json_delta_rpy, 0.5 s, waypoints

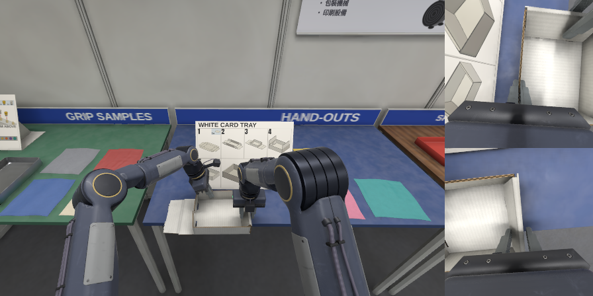R 530 -93 836, 0 -2 -100, 0 -100 2, 30. L 630 48 836, -1 -37 -93, -100 -1 1, 2. Base. Camera 61 1 1511, 79 0 -61, 0 -100 0

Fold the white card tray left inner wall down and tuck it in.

{"right": {"position": {"x": -0.1, "y": 0.7, "z": -9.9}, "rotation": {"roll": -0.5, "pitch": 0.0, "yaw": -0.2}, "grip": 0.27}, "left": {"position": {"x": 0.1, "y": 0.4, "z": -0.2}, "rotation": {"roll": 0.1, "pitch": -0.2, "yaw": -0.3}, "grip": 0.00}}
